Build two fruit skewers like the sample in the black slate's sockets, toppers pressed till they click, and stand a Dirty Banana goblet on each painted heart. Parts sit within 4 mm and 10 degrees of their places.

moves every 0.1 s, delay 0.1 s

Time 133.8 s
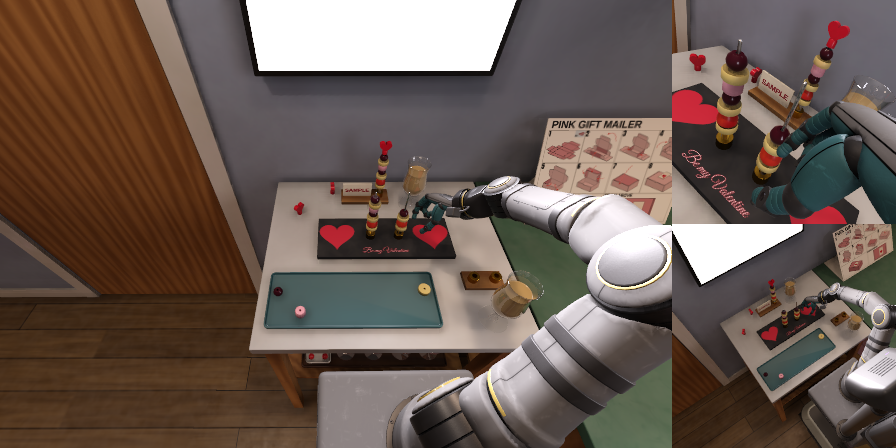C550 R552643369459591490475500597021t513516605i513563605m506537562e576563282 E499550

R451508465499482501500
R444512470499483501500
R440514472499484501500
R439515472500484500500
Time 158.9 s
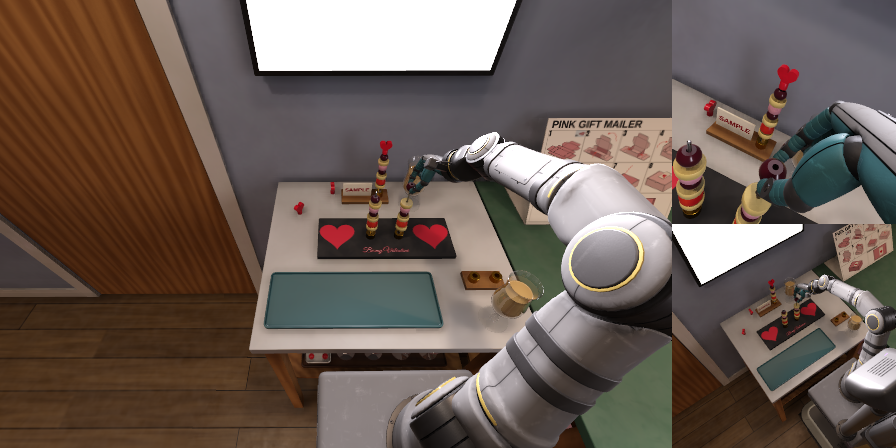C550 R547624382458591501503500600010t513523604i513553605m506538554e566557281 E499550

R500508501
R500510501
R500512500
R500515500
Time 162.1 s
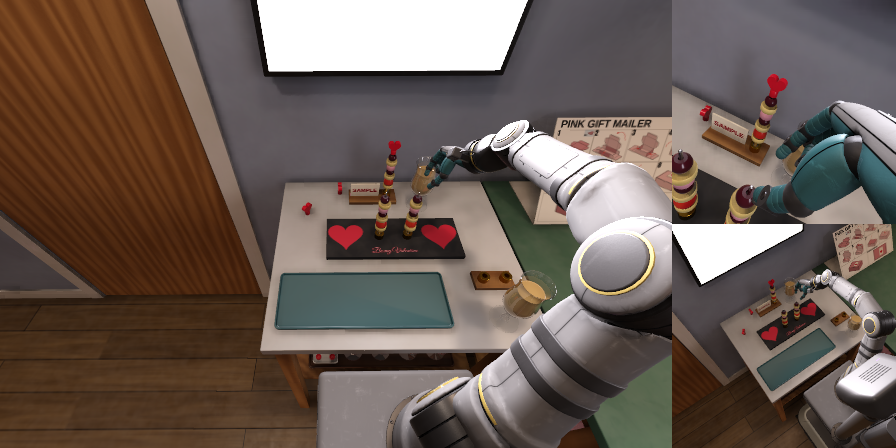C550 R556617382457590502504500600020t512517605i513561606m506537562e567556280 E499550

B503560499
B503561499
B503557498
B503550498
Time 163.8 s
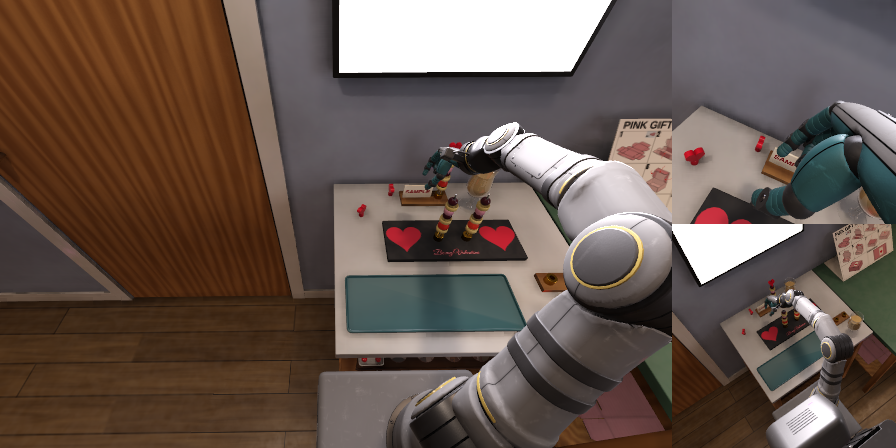C549 R552619387459591504511500599024t512514605i513565606m506537562e563555283 E499550

R494530534499522497500
R493531535499522496500
R493530535500522496500
R493530535499522496500
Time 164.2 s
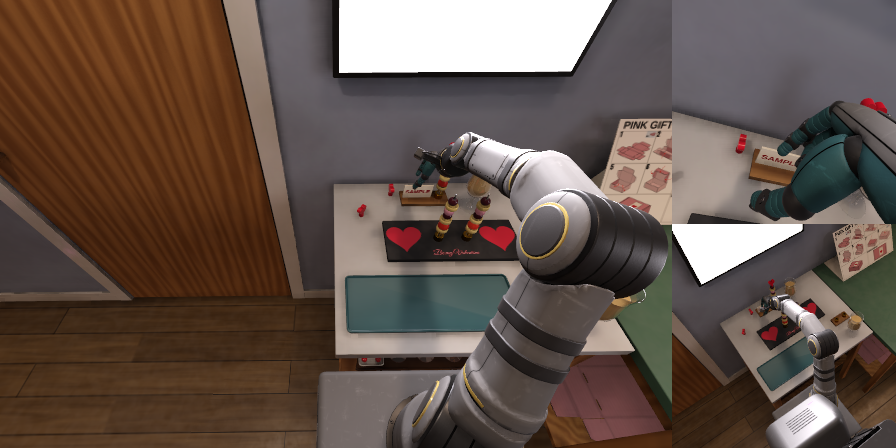C550 R550629398464592512535501594025t512513605i513565606m506537562e556558293 E499550

R494530535499522496500
R494530535499522496500
R494530535499522496500
R494529535499522496500
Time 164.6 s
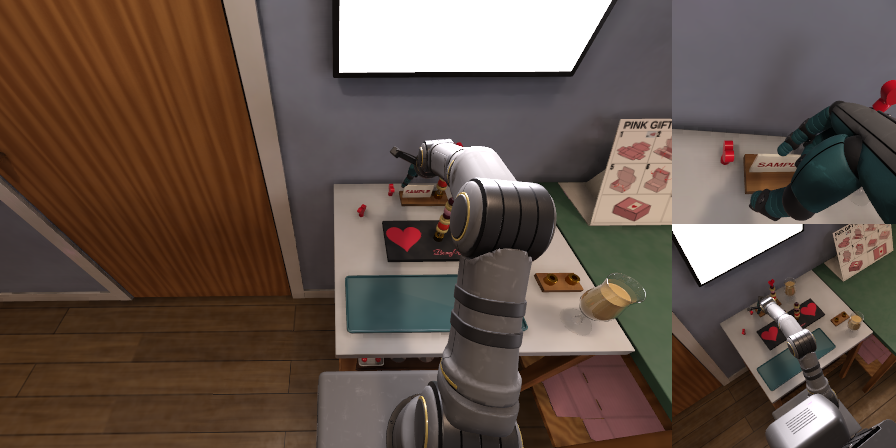C548 R545640418471594518557502582025t512513605i513565606m506537562e543564313 E499550

R494527532499522496500
R494524529499521497500
R494523523499516497500
R495524519500511498500
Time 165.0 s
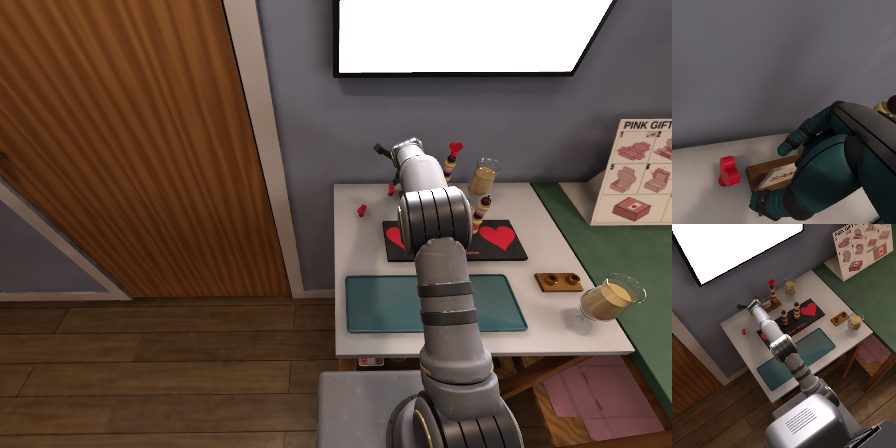C548 R543649429479595522575501566025t512513605i513565606m506537562e530578324 E499550

R495524514500506499500
R496522510
R498515505
hold
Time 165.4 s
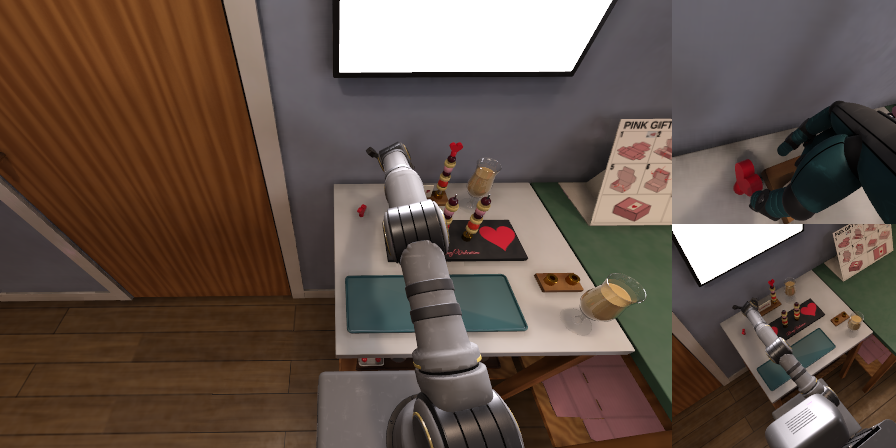C548 R541657434482596523580500560025t512513605i513565606m506537562e527590329 E499550

hold
hold
R500507502
R499513505
R498519506
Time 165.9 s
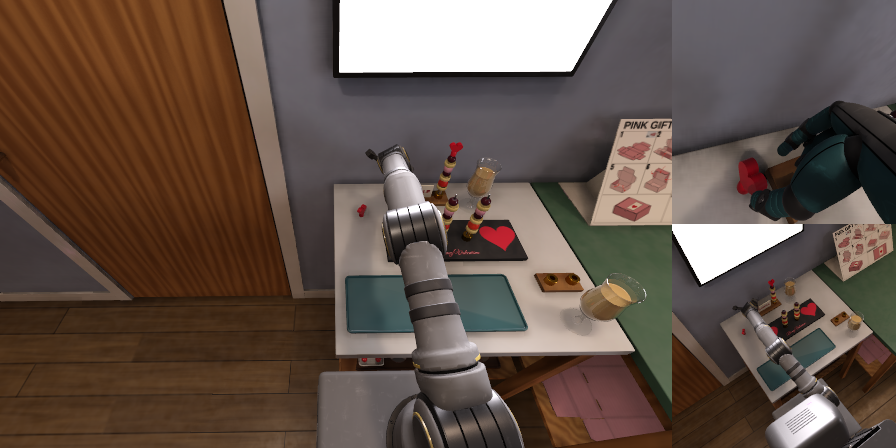C548 R541658434482596524580500560025t512513605i513565606m506537562e527592330 E499550

R498519506t500504500i500496500
R498516504t500507500i500494500
R499511503i500493500
R500506501t500506500i500493500
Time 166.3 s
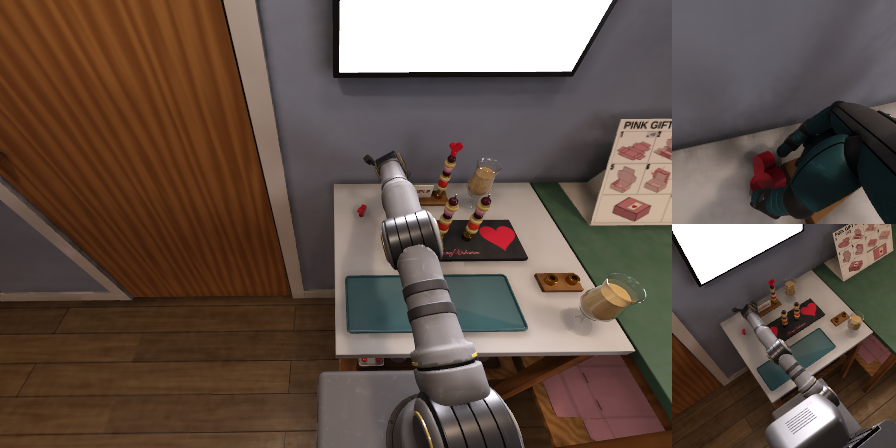C548 R540665436483596523580500560021t512516605i513562606m506537562e528599332 E499550

Rt500505500i500494500
Rt500501499i500497499
Rt501505499i501493498m500500499
R500499500t500502500i500496500m499500500
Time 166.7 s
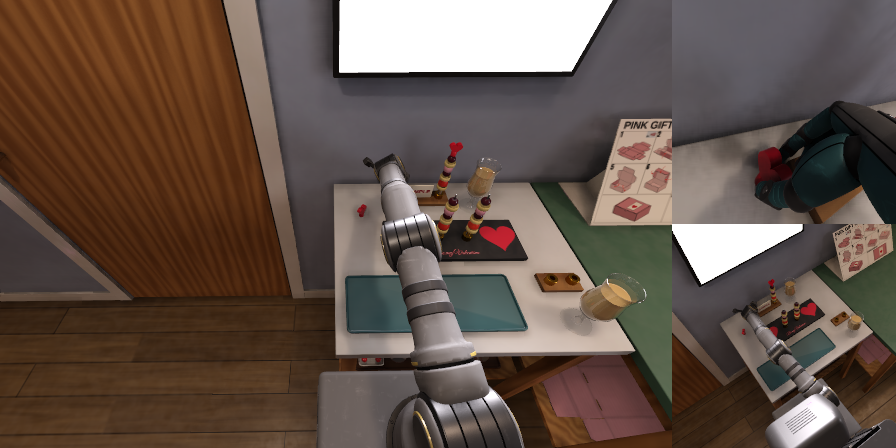C548 R540667436482596523580500560012t512522605i513555606m506537562e528600332 E499550

Rt500503500i500496500
Rt500503501i500497501
Rt500504500i501495500
Rt500505500i501495500
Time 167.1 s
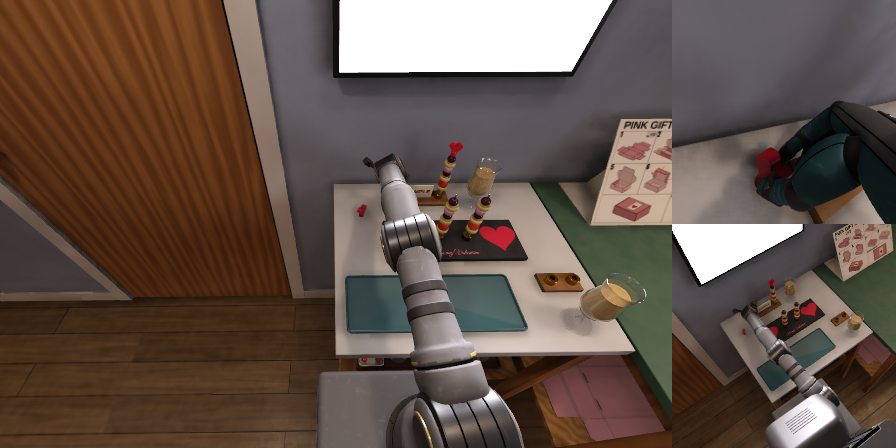C548 R540667436482596524580500560007t513525604i513551605m505537562e528600332 E499550

Rt500502499i500498499
Rt501506498i501494498m501500499
Rt501508498i501493497m501500497
hold
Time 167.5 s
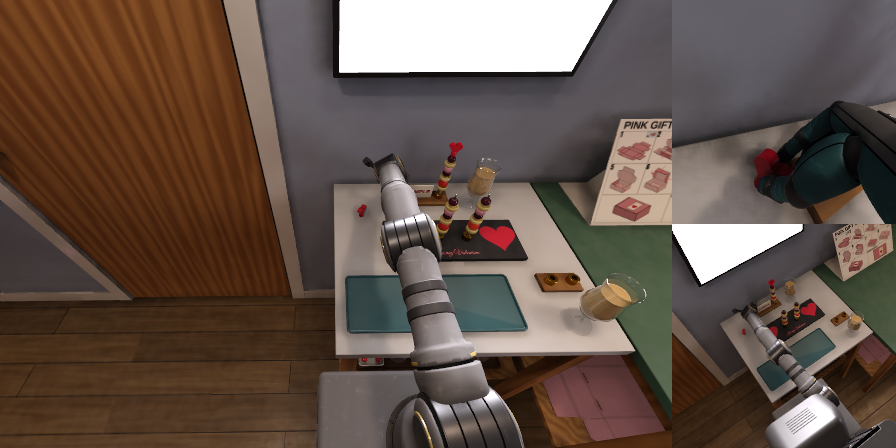C548 R540667437482596524580500560004t512526605i513549606m505537562e528600332 E499550

Ri501493498m500500497
Rm500500497
hold
hold
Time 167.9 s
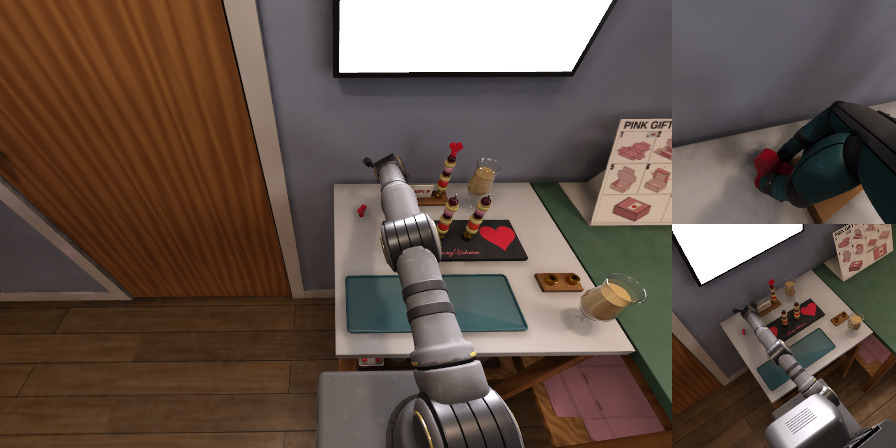C548 R540667436482596524580500560003t512527605i514548606m506537558e528600332 E499550

R501488499m500500497
R502477497500499500500
R504469494500496500500
R507467490500492500500
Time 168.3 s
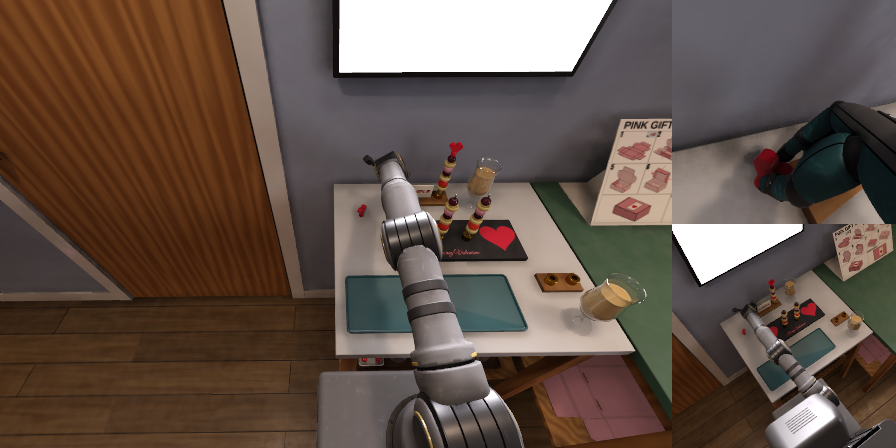C549 R540664436482596524580500560003t512527605i514548606m506537555e528598332 E499550

R511466484500487500500
R515464477499482500500
R517462472499479500500
R519460468500478500500
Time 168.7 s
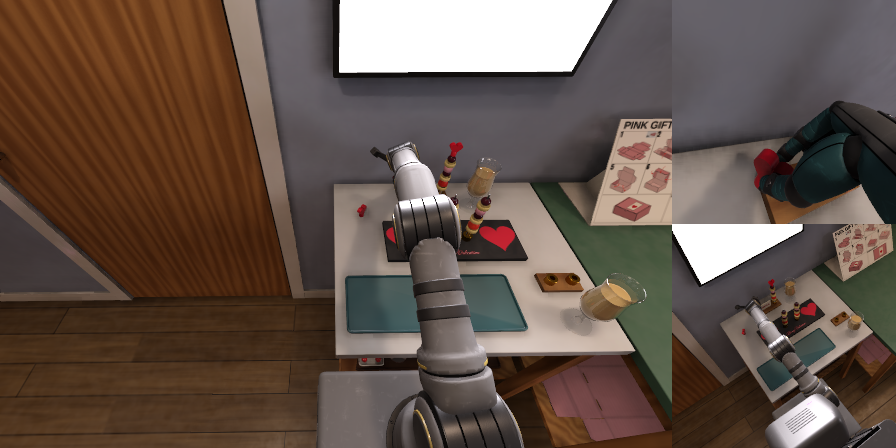C549 R544652431480596521571500570003t512527605i514548606m506537555e531583327 E499550

R520460467500478500500
R520461466500478500500
R520465467499478500500t503507498
R520468468499478501500
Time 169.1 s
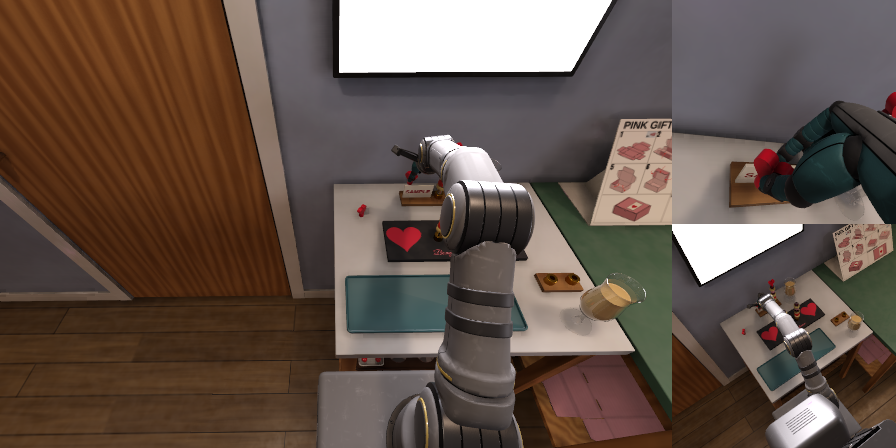C548 R550639420475596515551499586003t512527605i514548606m506537555e544567316 E499550

R520470468499478501500
R520471468499477501500
R521471466500477501500
R522471464500477501500
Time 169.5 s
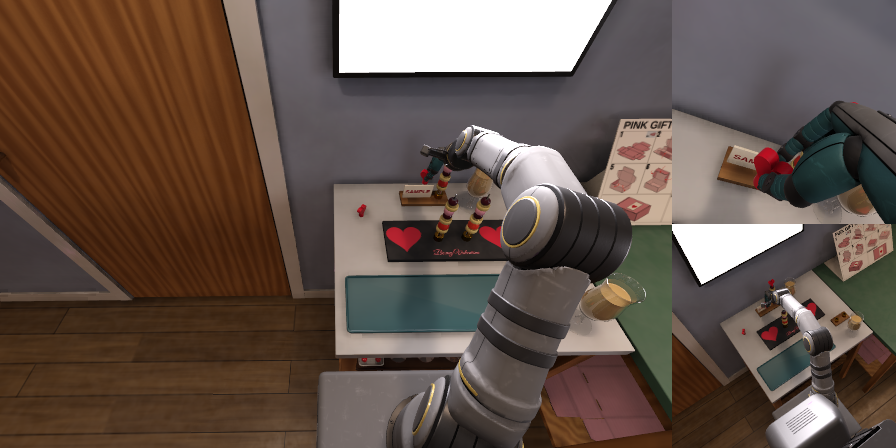C548 R557628409473596508527500596003t514527605i514548606m506537555e556560305 E499550

R523472463500478501500
R522473465500478501500
R519479471499481501500e518501482
R515486478499485501500
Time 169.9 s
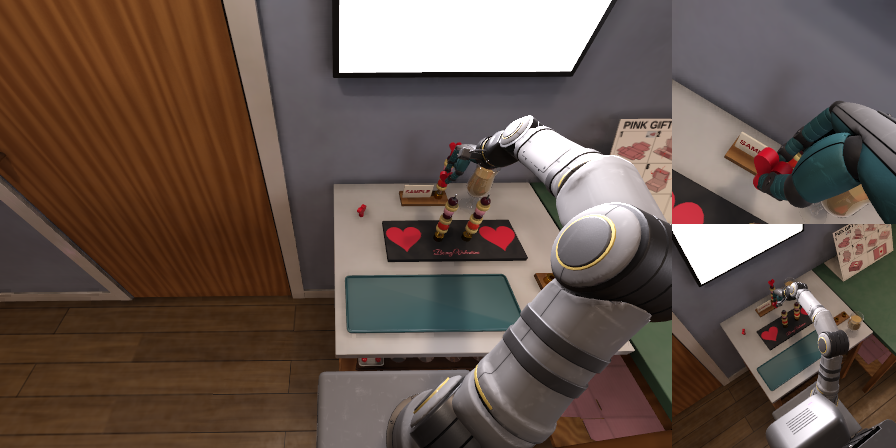C549 R567619389472596501502499600003t514527605i514548606m506537555e565558287 E499550

R510498486499490501500
R506506491
R503508496
hold
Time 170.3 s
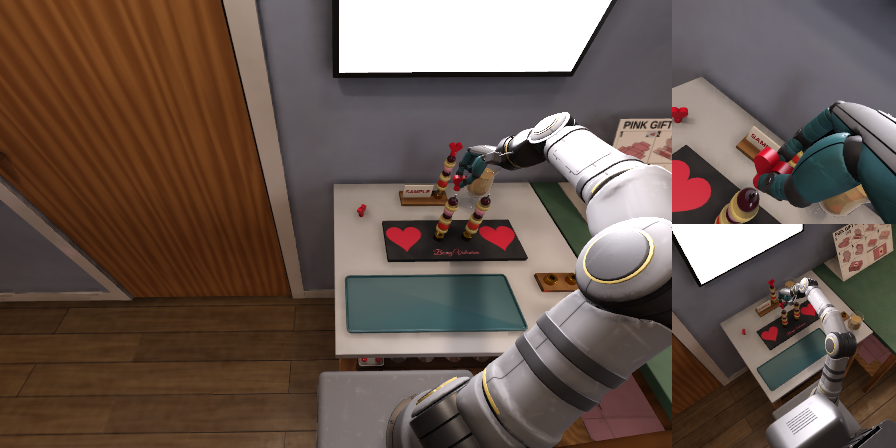C549 R570616383472596497488500599003t514527605i514548606m506537555e569559284 E499550

Rt500506498
hold
hold
hold
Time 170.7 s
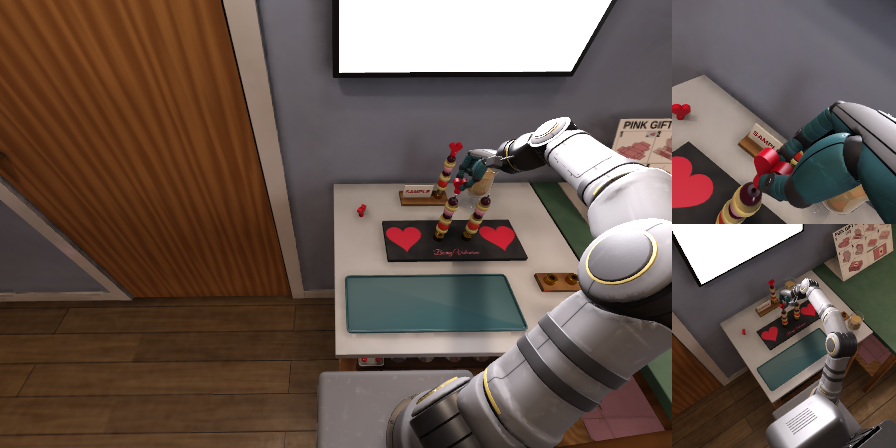C550 R571618382471596496488500599003t513527604i514548606m506537555e569559284 E499550

hold
R499500501
hold
hold
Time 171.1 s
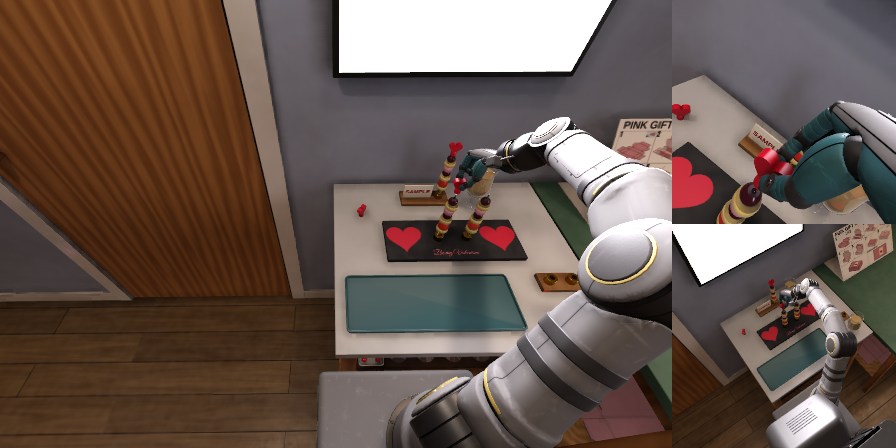C549 R571618382471596496488500599003t513527604i514548606m506537555e569559284 E499550

hold
R501501500
R502503500
R502505500
R501505500
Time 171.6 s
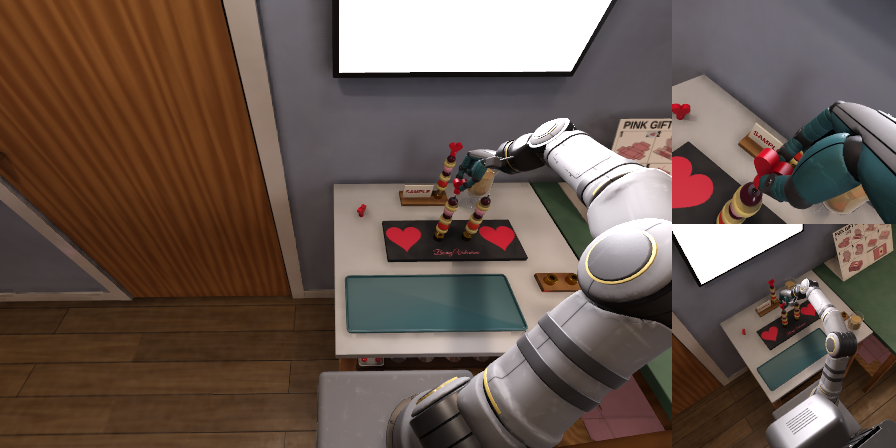C549 R571619382471596496488500599003t513527604i514548606m506537555e569559284 E499550

R500505500
R500505500
R500505500
R500505500
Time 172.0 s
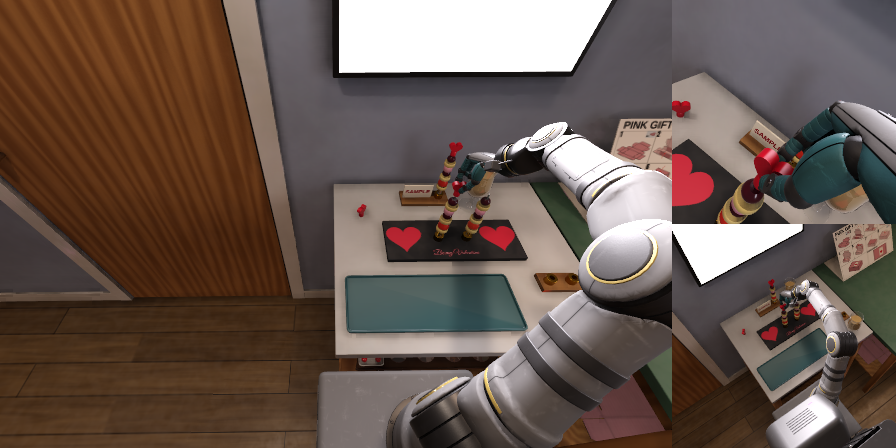C549 R571620382471596496488500599003t513527604i514548606m506537555e570560284 E499550

R500505500
R500506501
R500506501
R500505500
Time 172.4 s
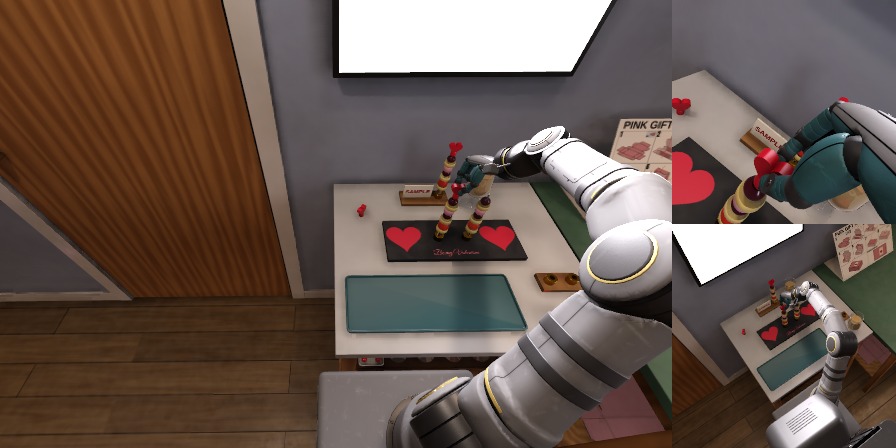C549 R571623382471596496488500599003t513527604i514548606m506537555e570560285 E499550

hold
hold
R500501501
R500498501
R500496501
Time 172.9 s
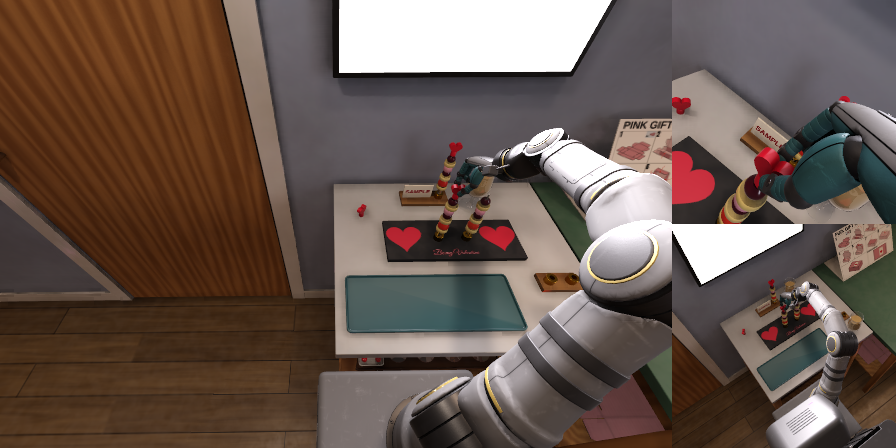C549 R571623382471596497488500599003t513527604i514548606m506537555e571560285 E499550

R500494500
R500494500
Rt503507499
hold
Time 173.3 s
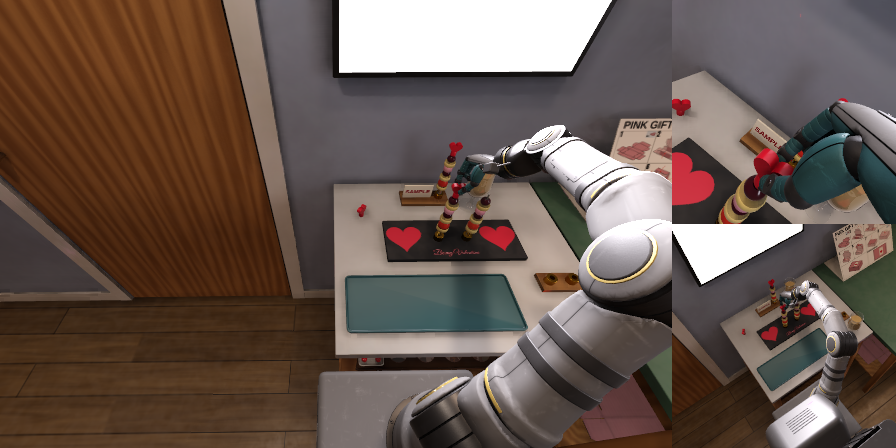C548 R569621390471596496486500599003t513527604i514548606m506537555e570560292 E499550

hold
hold
hold
R500501500
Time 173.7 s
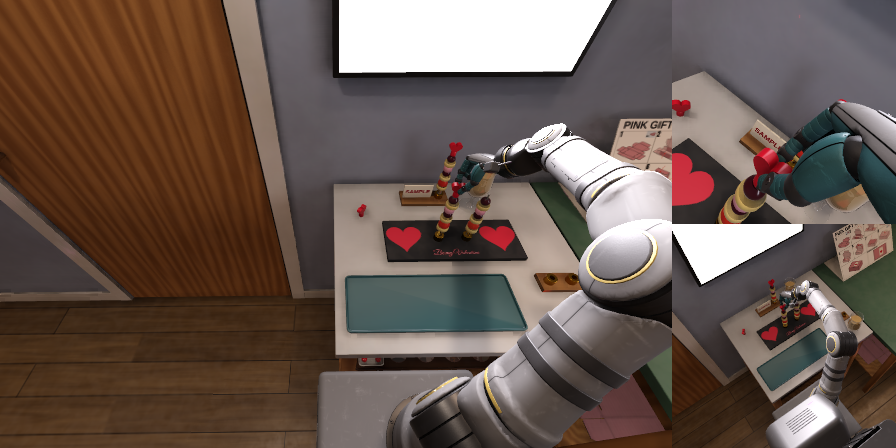C550 R571621382471596496488500599003t514527605i514548606m506537555e570560285 E499550

R500503500
R500504500t501507498
R500503500t500505498i500495498
R500502500t500502499i500498499
